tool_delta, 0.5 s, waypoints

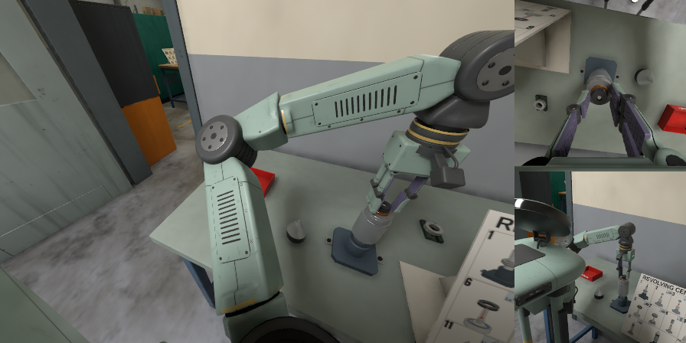R 270 275 242, 0 100 0, -97 0 25, 33. Base. Camera 480, 0 62 78, 100 0 0

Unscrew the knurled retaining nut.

R500500500500500618500
